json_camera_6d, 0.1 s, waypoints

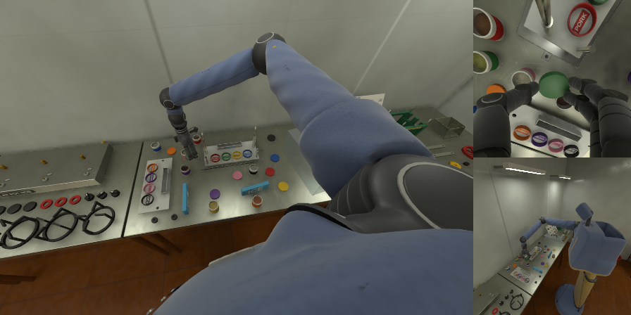R -278 -29 996, 0 61 79, 57 66 -50, 47, tips 0 -35 176, 15 38 178, -15 32 177. Base. Head -30 52. Camera 888, 0 -61 -79
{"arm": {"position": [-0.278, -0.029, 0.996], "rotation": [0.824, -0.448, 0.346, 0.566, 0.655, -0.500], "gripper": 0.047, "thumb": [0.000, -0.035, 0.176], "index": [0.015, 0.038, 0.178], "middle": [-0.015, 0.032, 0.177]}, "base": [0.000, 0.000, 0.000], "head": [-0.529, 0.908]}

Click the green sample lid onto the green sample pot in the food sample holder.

{"arm": {"position": [-0.258, 0.016, 0.973], "rotation": [0.821, -0.451, 0.350, 0.571, 0.648, -0.504], "gripper": 0.032, "thumb": [0.000, -0.029, 0.175], "index": [0.015, 0.028, 0.176], "middle": [-0.015, 0.032, 0.177]}, "base": [0.000, 0.000, 0.000], "head": [-0.511, 0.900]}
